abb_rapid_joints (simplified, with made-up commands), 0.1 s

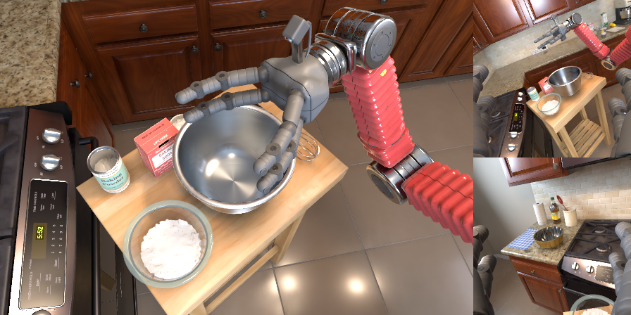R joints 2 45 59 120 -79 77 -101, 399 -483 1373, 87 48 -7, 46 -87 -19, 126, tips 18 -74 147, 18 74 147, -18 74 147, -18 -74 147. L joints 50 14 -3 114 -73 88 -130, 407 51 1426, -11 -99 -7, -92 13 -37, 126, tips 18 74 147, 18 -74 147, -18 -74 147, -18 74 147. Torso joints 574. Camera 439 -246 1738, -12 -49 -87, -98 20 2
T_ROB_R: MoveAbsJ [2.3,44.6,58.8,119.9,-79.3,77.1,-100.8], v10, fine, tool0;
T_ROB_R: g_MoveTo 126.1;
T_ROB_R: Set_thumb [18.4,-73.8,146.7];
T_ROB_R: Set_index [18.4,73.6,146.7];
T_ROB_R: Set_middle [-18.4,73.6,146.7];
T_ROB_R: Set_ring [-18.4,-73.6,146.7];
T_ROB_L: MoveAbsJ [50.3,13.8,-3.0,113.6,-73.5,87.7,-130.3], v10, fine, tool0;
T_ROB_L: g_MoveTo 126.1;
T_ROB_L: Set_thumb [18.4,74.0,146.6];
T_ROB_L: Set_index [18.4,-74.1,146.5];
T_ROB_L: Set_middle [-18.4,-74.1,146.5];
T_ROB_L: Set_ring [-18.4,74.1,146.5];
Set_torso [574.3];

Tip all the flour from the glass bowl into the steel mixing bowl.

T_ROB_R: MoveAbsJ [2.2,44.5,58.8,120.1,-79.3,77.0,-100.7], v10, fine, tool0;
T_ROB_L: MoveAbsJ [50.2,13.8,-3.0,113.7,-73.5,87.7,-130.2], v10, fine, tool0;
